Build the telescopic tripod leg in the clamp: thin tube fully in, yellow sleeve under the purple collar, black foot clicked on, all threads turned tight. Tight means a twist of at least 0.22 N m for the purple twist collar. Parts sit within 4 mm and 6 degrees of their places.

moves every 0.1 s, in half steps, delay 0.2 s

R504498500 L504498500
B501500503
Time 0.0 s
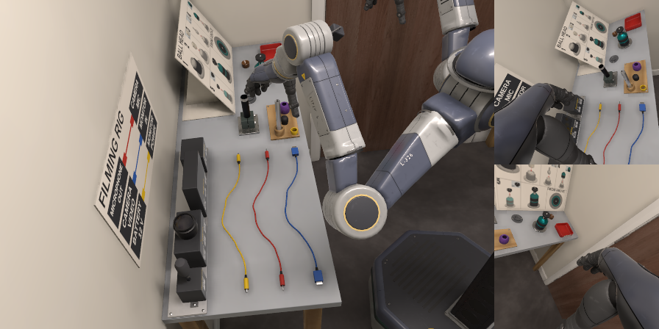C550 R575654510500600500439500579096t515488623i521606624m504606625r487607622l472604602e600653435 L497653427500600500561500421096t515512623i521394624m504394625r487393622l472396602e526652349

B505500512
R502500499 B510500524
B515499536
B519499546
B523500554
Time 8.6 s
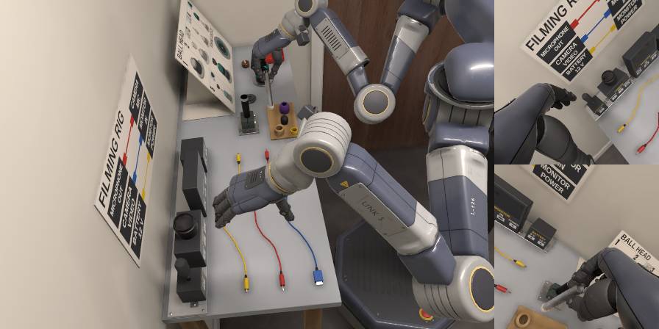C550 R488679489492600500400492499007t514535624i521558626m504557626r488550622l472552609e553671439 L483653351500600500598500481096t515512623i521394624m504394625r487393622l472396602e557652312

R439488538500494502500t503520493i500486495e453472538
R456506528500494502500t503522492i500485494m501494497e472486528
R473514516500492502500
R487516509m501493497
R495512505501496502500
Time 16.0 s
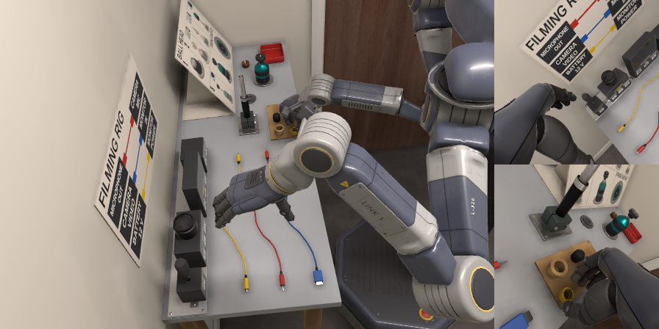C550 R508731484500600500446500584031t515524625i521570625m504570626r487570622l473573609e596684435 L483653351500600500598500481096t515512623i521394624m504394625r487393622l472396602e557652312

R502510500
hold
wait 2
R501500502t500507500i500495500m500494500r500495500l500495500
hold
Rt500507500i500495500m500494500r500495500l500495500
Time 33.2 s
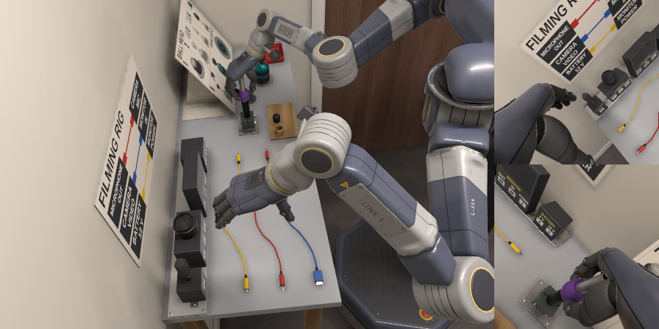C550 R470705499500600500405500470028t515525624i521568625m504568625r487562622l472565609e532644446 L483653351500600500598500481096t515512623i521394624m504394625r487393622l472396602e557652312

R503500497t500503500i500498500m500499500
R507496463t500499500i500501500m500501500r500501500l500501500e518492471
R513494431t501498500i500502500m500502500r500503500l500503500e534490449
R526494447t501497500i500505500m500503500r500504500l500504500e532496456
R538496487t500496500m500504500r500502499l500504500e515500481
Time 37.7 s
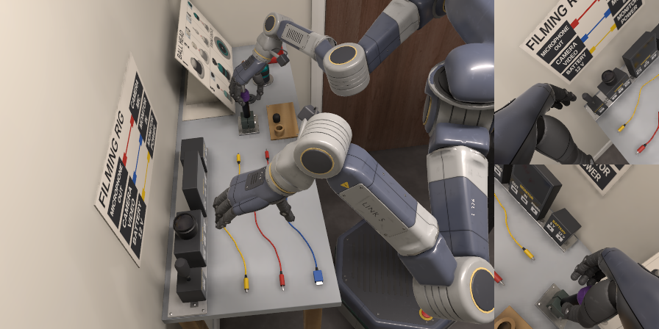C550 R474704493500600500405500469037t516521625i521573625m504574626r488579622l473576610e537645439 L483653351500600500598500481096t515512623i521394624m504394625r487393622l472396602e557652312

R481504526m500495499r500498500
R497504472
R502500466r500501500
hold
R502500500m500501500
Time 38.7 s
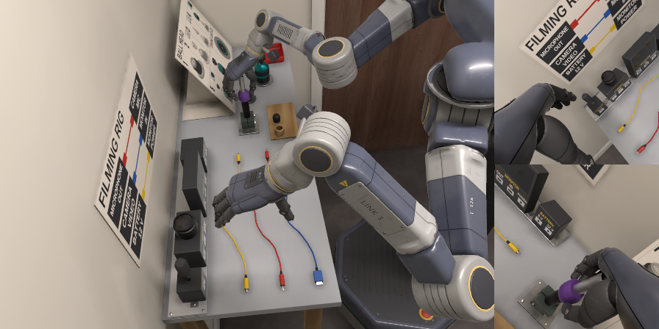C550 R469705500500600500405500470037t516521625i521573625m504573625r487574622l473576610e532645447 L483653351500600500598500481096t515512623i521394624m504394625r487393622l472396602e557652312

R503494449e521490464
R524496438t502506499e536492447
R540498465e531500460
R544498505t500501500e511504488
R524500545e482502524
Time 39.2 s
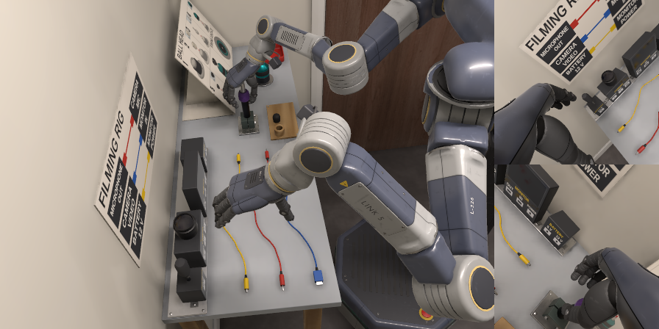C550 R471705488500600500405500470037t515521624i521573625m504573625r487574622l473576610e537644439 L483653351500600500598500481096t515512623i521394624m504394625r487393622l472396602e557652312

R498502574e460502554
R480502588r500496500
R473502582m499496499r500493499
R469500550m499494499r500498500
R466498504m500498500
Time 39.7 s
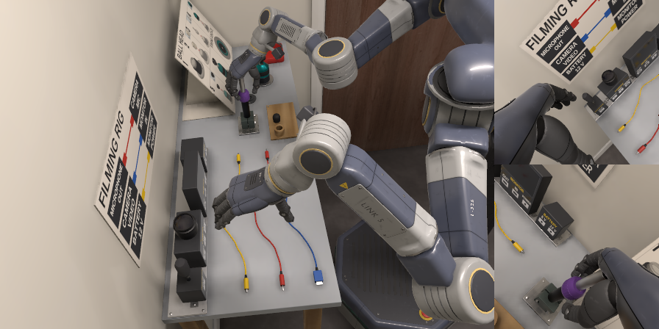C550 R472704499500600499405500469041t515521625i522576626m505578626r487575622l473576610e532645446 L483653351500600500598500481096t515512623i521394624m504394625r487393622l472396602e557652312

R482496458e510492478
R505498429e528494447
R524498421e541500434
R532498423t506506500e544502439
R540500463t504506499e530502462
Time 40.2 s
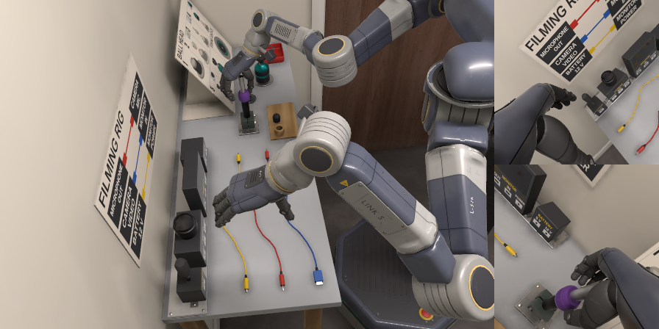C550 R467705499501600500404501470042t509515625i521573625m504572625r487573622l473576610e532644446 L483653352500600500598500481096t515512623i521394624m504394625r487393622l472396602e557652312

R542502506t501502500e512504486
R521500547e482504524
R498500574t499499500e463504550
R482500586e454502569
R474502584r499494499e458500570
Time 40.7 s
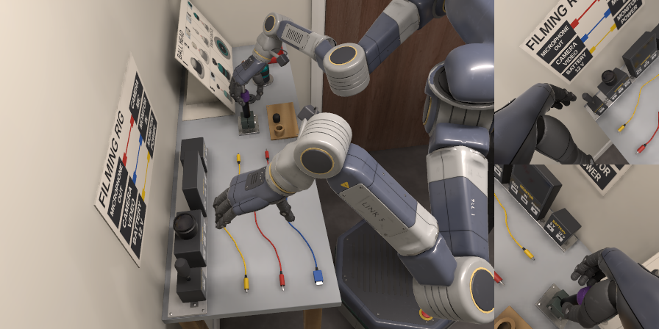C550 R474704493500600500405500469036t515521625i521573625m504573625r488579623l473576610e537645439 L483653351500600500598500481096t515512623i521394624m504394625r487393622l472396602e557652312

R469502550m499494499r500499499
R466498504i499495499m500499499
R482496458i500499500m500501500r500501500
R505496429m500501500
R524498421i500501500e538498437
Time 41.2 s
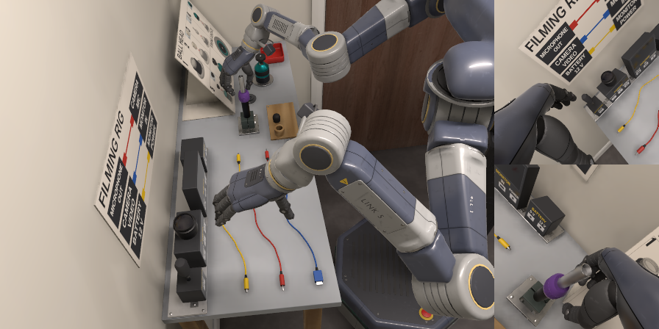C550 R466705504500600500405500470036t515521624i521572625m504572625r487573621l473576610e529645452 L483653352500600500598500481096t515512623i521394624m504394625r487393622l472396602e557652312

R532498423t507506500e542496438
R538498462t505506500e531498460
R542502506t501502500e509500490
R523502547
R498500574
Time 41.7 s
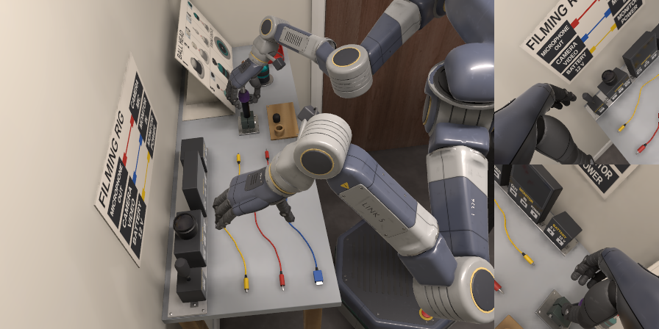C550 R474704488500600500405500470037t516521624i521573625m504573625r487574621l473576610e539645437 L483653351500600500598500481096t515512623i521394624m504394625r487393622l472396602e557652312

R482500586t499499500
R475502582r500494499e458498568
R469500550i499496500m500494499r500498500
R464498505i499495500m500498500
R482498458i500499500
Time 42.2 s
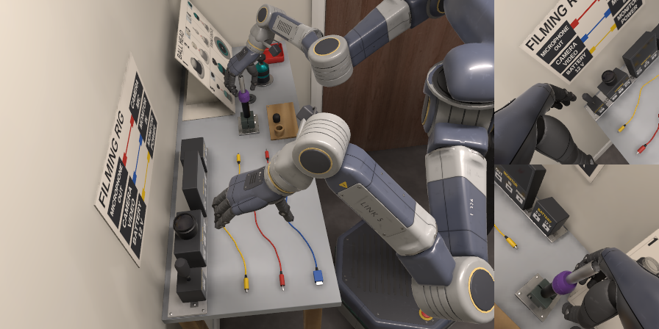C550 R470705506501600500405500470038t515521624i521575625m504574625r487573621l473576610e530645450 L483653351500600500598500481096t515512623i521394624m504394625r487393622l472396602e557652312

R507498430m500501500r500501500e530500446
R524498421e539496436
R532498423t507506500e542498438
R538498462e531502460
R542500506t501502500e511504488
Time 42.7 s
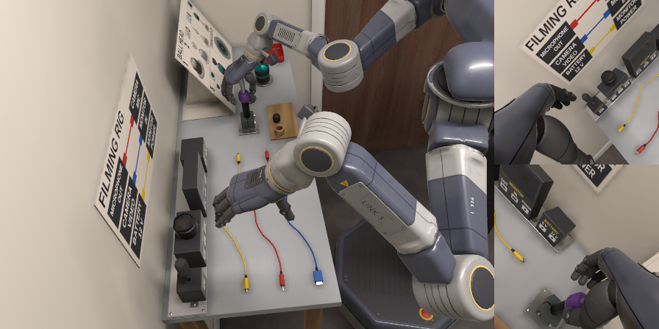C550 R469704491500600500405500470040t513518624i521573625m504573625r487574622l473576610e535645443 L483653351500600500598500481096t515512623i521394624m504394625r487393622l472396602e557652312

R523502547e484504521
R498502574e463504550
R476502585r499496500e454502567
R468502578r500493499e459498566
R480504528m499495499r500498500
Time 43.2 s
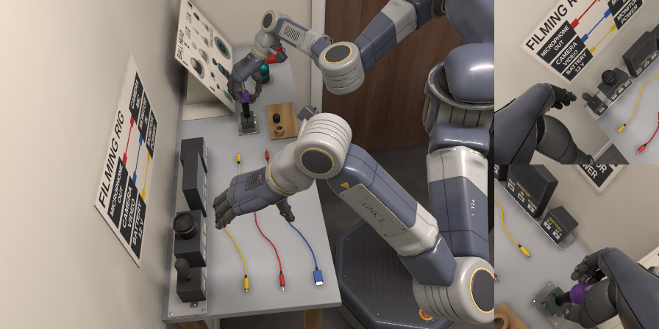C550 R473704497500600499405500469039t515521624i521573625m505578626r487576622l473576610e535646442 L483653351500600500598500481096t515512623i521394624m504394625r487393622l472396602e557652312

R496502474
R502500466r500501500
hold
hold
hold
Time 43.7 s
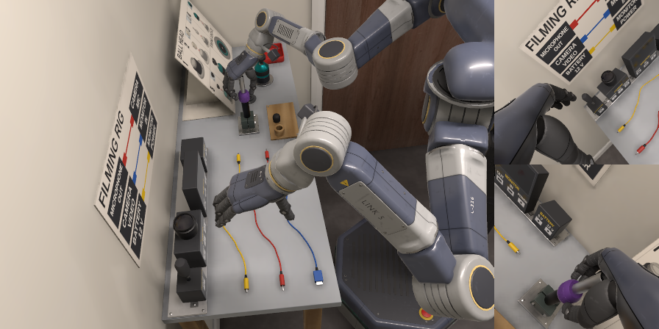C550 R469705499500600500405500470036t515521624i521573625m504572625r487573622l473576610e532646447 L483653351500600500598500481096t515512623i521394624m504394625r487393622l472396602e557652312

hold
hold
Rt500505500i500495500m500496500r500495500l500497500
hold
Rt499500500i500495500m500496500r500495500l500496500
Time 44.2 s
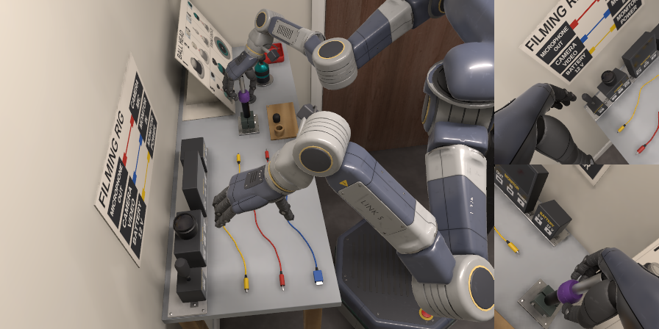C550 R469705500500600500405500470037t515521624i521573625m504572625r487573621l473576610e532646447 L483653351500600500598500481096t515512623i521394624m504394625r487393622l472396602e557652312

Rt500499500i500495500m500496500r500495500l500496500
Ri499500500m500496501r500495500l500496500
Ri500501500m500496501r500495500l500495500
Rm500495500r500495500l500495500
Rm500494500r500495500l500494500
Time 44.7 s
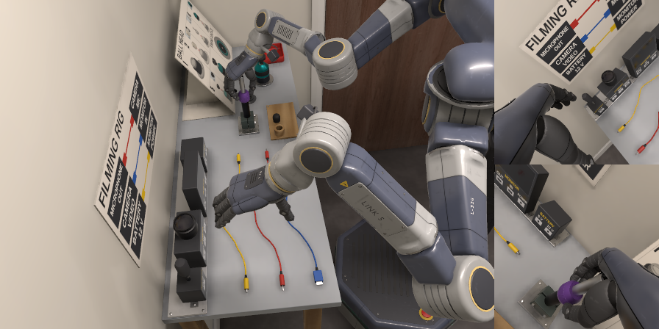C550 R469705500500600500405500470031t515521625i521568626m504565626r487565622l473569610e532646447 L483653351500600500598500481096t515512623i521394624m504394625r487393622l472396602e557652312

Rt501509499i500496499m500497499r500498500
Rt502519496i499490498m500495498r500499500
R504500501t502525493i499487497m501494497
Rt502527491i499487496m501492496
R502498500500514500500t503528491i500486496m501491496
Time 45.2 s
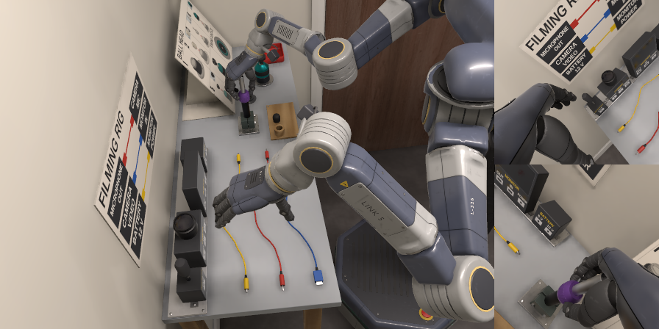C550 R469705500500600500405500470027t515523625i521567625m504564626r487560622l473563610e532646447 L483653351500600500598500481096t515512623i521394624m504394625r487393622l472396602e557652312

R502498500500538500500t503527491i500485495
R500498500500556500500t504528490i499484495e528488455
R500498500500562500500t506532488i498483494m500489495
R502498500500564502500t510535486i498482494m500488495e532484456
R501498502502564500500t513537485i498481493m500487494
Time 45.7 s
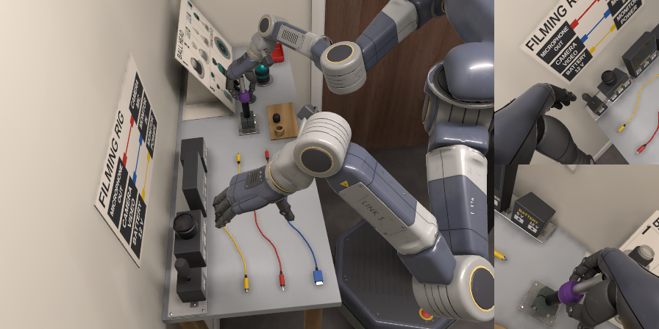C550 R469705500500600500400500495025t510525624i522566625m504564626r487560622l473563610e536645441 L483653351500600500598500481096t515512623i521394624m504394625r487393622l472396602e557652312

R501498504502564500500t516536485m501486494
R501498504500564500500t518536485 L503498503
R501496504500550500500
R501496504502526500500t522536485e503492495
hold
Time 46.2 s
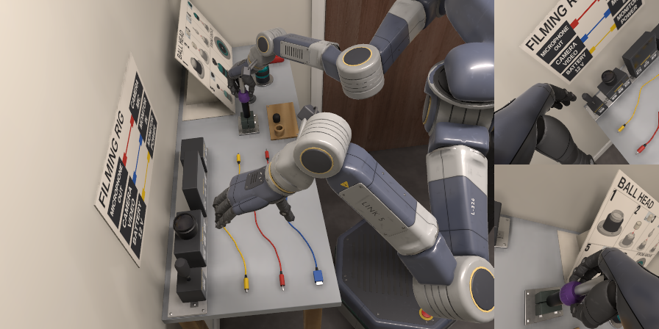C550 R469706499500600499414500551023t504527623i522565625m504565626r487560622l473563610e543641431 L483653351500600500598500481096t515512623i521394624m504394625r487393622l472396602e557652312

Rt525537484
Rt526537484
Rt515520495i498491497m500493497
Rt499500500i500499500m500499500
R503494503t499499500i500501500m500501500r500502500l500502500
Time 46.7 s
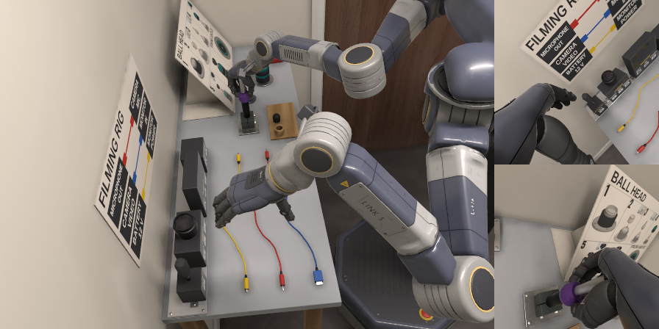C550 R469706499500600500420500560023t503526623i523564625m504565626r487560622l473563610e544640430 L483653351500600500598500481096t515512623i521394624m504394625r487393622l472396602e557652312

R503490503t500498500i500503500m500503500r500503500l500503500
R504484501498500500500t501497500i500504500m500504500r500505500l500505500
R504478501498494500500t505494500i500507500m500507500r500511500l500510500
R504466501500488500500t509496501i499506501m500505500l500509500
R502450500500484500500t509499501i499502500
